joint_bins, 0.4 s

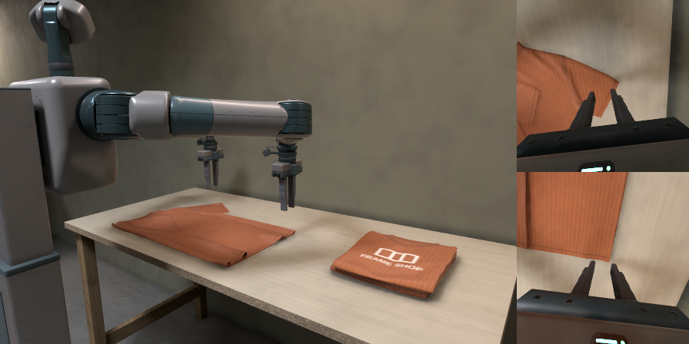R joints 86 45 -99 87 -93 78 -47, 666 -317 115, 0 0 -100, 100 0 0, 38. L joints 79 20 -83 55 80 -86 -56, 777 196 113, 0 0 -100, 100 0 0, 37. Torso joints 761. Base. Camera -419 -1070 503, 76 62 -19, 63 -78 -3

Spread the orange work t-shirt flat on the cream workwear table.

128 128 128 128 128 128 128 75 128 128 128 128 128 128 128 74 102 128 128 128
